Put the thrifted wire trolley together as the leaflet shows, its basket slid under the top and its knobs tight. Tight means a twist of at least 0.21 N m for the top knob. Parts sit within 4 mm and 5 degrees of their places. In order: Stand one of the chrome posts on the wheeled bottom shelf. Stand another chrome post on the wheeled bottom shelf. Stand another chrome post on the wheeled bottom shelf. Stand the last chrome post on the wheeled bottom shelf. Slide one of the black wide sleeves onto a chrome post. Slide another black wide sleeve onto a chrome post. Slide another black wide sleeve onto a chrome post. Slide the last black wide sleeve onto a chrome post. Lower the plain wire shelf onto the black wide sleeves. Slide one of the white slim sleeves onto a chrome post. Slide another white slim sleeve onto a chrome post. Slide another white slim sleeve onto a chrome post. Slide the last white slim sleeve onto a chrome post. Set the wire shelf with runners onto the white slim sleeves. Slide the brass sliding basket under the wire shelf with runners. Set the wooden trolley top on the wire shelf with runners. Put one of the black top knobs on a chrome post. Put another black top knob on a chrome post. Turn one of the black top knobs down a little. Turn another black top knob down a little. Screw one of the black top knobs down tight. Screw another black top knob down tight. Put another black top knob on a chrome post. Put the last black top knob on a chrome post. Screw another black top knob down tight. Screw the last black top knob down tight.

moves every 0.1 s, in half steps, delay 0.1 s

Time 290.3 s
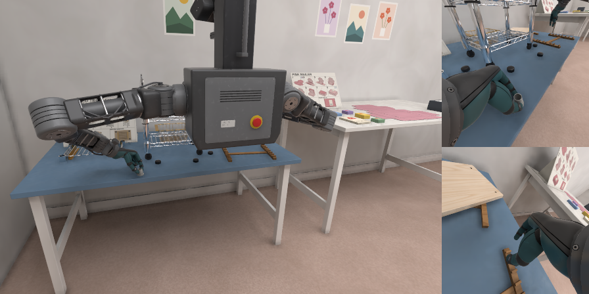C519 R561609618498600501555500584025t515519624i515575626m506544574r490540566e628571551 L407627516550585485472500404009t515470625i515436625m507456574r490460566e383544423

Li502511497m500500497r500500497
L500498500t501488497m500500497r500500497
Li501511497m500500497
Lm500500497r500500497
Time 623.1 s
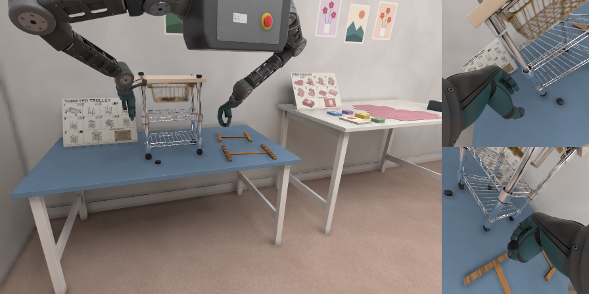C519 R507583579501600500425500566022t516529624i524565625m506567625r490541558e594481592 L400571532501600500534499406043t515482624i523425626m506424625r490460566e375475439

R488382551498502501500r500501499e544436483 L545612470501460502500
R477382559498512501500 L547608483500458500500e533596545
R473382564500516500500 L552598516500454500500e543602565
R474382565500518500500 L552586549500452500500
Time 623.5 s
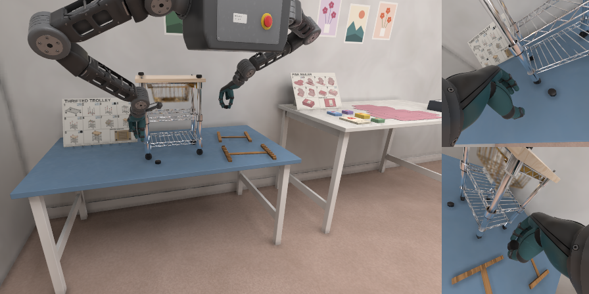C519 R507559588500600500423499564022t516529624i524565625m506567625r490542556e606467588 L409593526500600500559500419043t515482624i523425626m506424625r490460566e379491447

R474380565500518500500 L551572577500452500500
R472382567500518500500 L549562588499454498500
R470386566500516500500 L540548574497462499500
R467392565500512500500 L528534553498474501500
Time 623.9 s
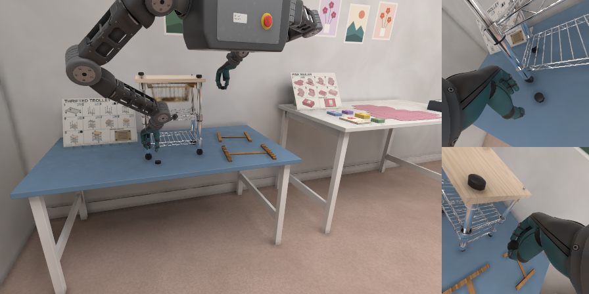C519 R502535601500600501431499573022t516529624i524565625m506567625r490542556e607460588 L420609539501600500581500442043t515482624i523425626m506424625r490460566e391511464

R450412565500502500500e460466527 L513520527501486502500
R428440565500490500500e439464538 L505508511
R406470568500476500500e419474547 L499500503500498500500e498498508
R391490571500464500500e404486547
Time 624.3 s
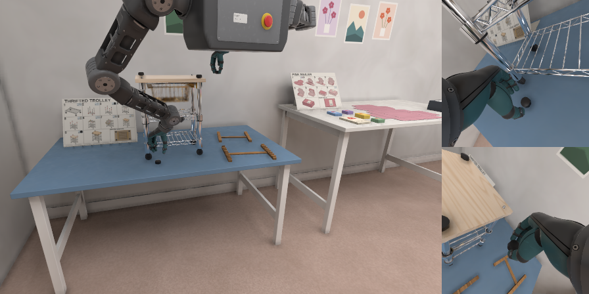C519 R492518614500600501433499574022t516529624i524565625m506567625r490542556e599454593 L424614546500600500588500453043t515482624i523425626m506424625r490460566e399518472

R387502568500460500500e399494543
R389506564500460500500e395494537
R409508551500468500500
R435506539501476502500
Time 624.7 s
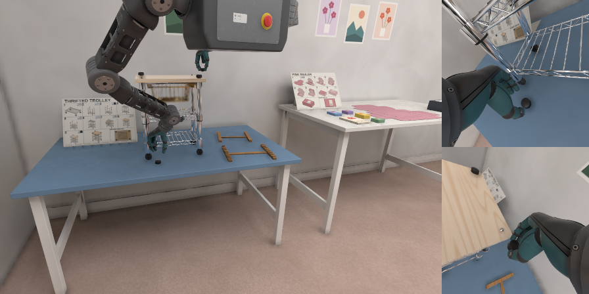C519 R470517628501600500416500555022t516529624i524565625m506567625r490542556e580451602 L424614547500600500588500453043t515482624i523425626m506424625r490460566e399517473

R466504521501486502500
R487502509
R498502501 L500500500
hold
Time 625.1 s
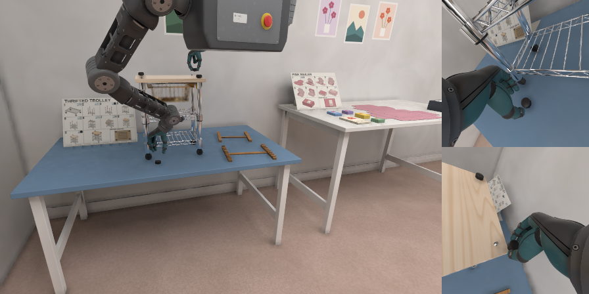C519 R461517633500600500411500545022t516529624i524565625m506567625r490542556e571452604 L424614546500600500588500453043t515482624i523425626m506424625r490460566e399517473

hold
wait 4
L498500501
Rt500516496i499492498r500501500
hold
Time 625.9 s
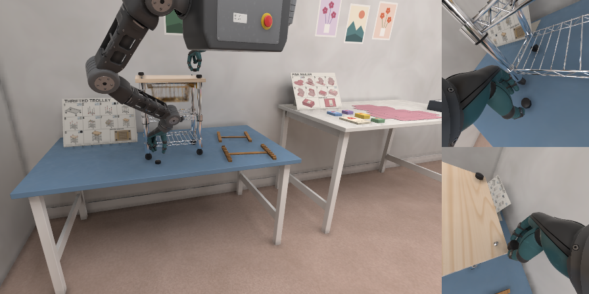C519 R461517633500600501411500545022t516529624i524565625m506567625r490542556e571452604 L423614547500600500588500453043t515482624i523425626m506424625r490460566e399517473

hold
hold
R496502491
R492504477
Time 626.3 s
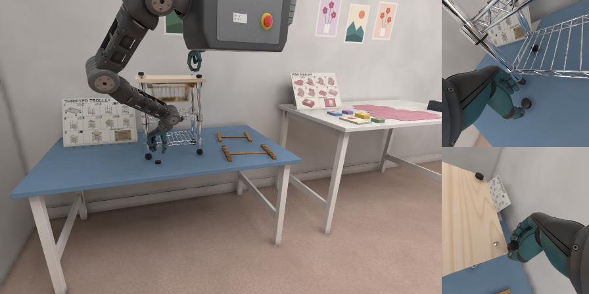C519 R461517633500600501411500545022t515528625i524565625m506566625r490543556e571452604 L423614547500600500588500453043t515482624i523425626m506424625r490460566e399517473

R486508461
R484510458497500499500
R485510467
R491508482
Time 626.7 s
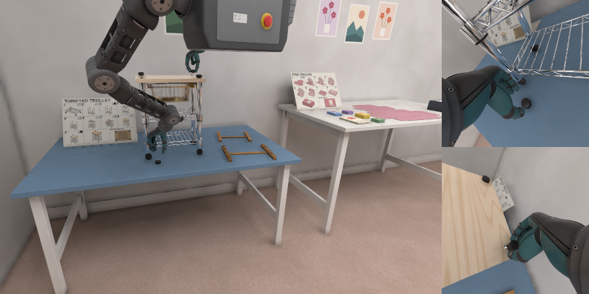C519 R458519626500600499411500545022t515528625i524565625m506566625r490543556e570452604 L423614547500600500588500453043t515482624i523425626m506424625r490460566e399517473

R496506493
Rt501518495m500489495
hold
hold
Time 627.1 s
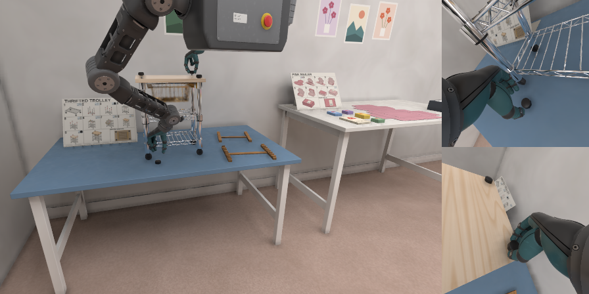C519 R457520624500600499411500545022t515528625i524565625m506566625r490543556e569453604 L423614547500600500588500453043t515482624i523425626m506424625r490460566e399517473

R498500501
R497504502
R497508502
R498510504
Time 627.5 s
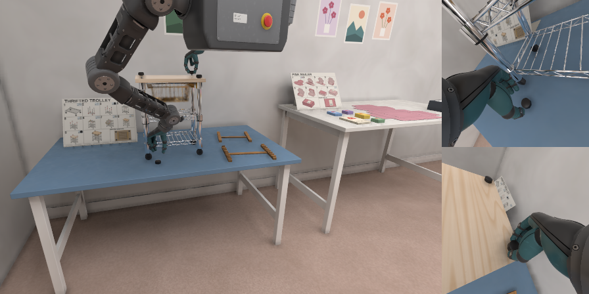C519 R457520624500600499411500545022t515528625i524564625m507566625r490543556e568453604 L423614547500600500588500453043t515482624i523425626m506424625r490460566e399517473

R498510504
R497510502
R500500500
R501498502
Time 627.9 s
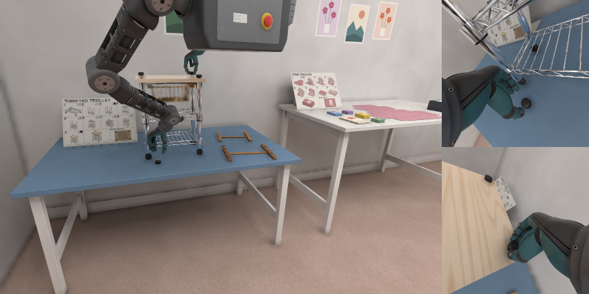C519 R457522625500600499411500545022t515527625i524563625m507564624r490543556e568454604 L423614547500600500588500453043t515482624i523425626m506424625r490460566e399517473

hold
hold
hold
hold
R499500503503524501500 L497512502
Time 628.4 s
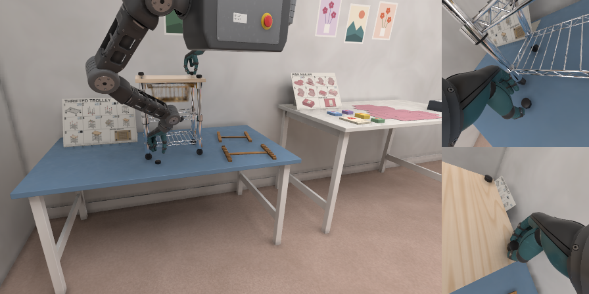C519 R457521625500600499411500545022t515527625i524563625m507565624r490543556e568454604 L423614547500600500588500453043t515482624i523425626m506424625r490460566e399517473

R499500503503552501500 L493526504
R499500503503584501500t502519495i499495498m499491497e467520505 L490544507
R499500503502606499500 L488554508
R499498503503618501500 L490554507
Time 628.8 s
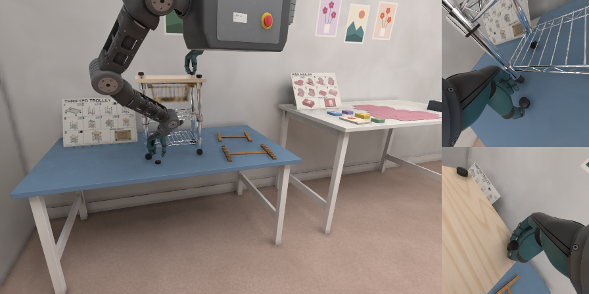C519 R457522625500600500435500576022t516527625i524564625m506565624r490543556e565455605 L422620547500600500588500453043t515482624i523425626m506424625r490460566e401518474

R499498503503622501500e401506499 L495544503
R501498502503622501500e392500493 L498530501
R501498502502622499500e389500485 L500518500
R500498500502622499500 L501508502
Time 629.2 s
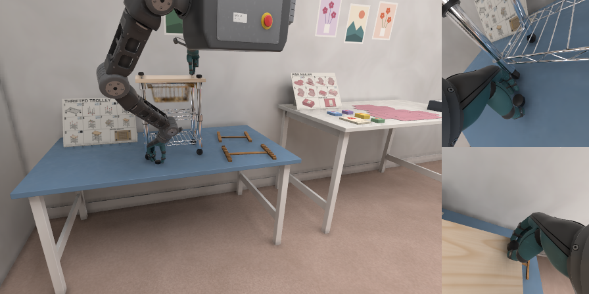C519 R457522625499600500513500599022t516527625i524564625m506565625r490543556e547457605 L421628548500600500588500453043t515482624i523425626m506424625r490460566e406521476

R500500500500622500500e393502473
R500500500500618500500e397474465 Le500502500
R500498500502608499500e408466463
R499494498502570499500
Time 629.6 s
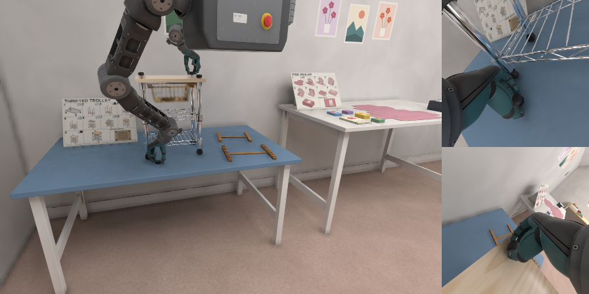C519 R457522625500600500582500558022t516528625i524564625m506565625r490543556e527457600 L421629548500600500588500453043t515482624i523425626m506424625r490460566e407522476

R499492498
R500492500
R500492500500500500500
Rt500518494i499493498
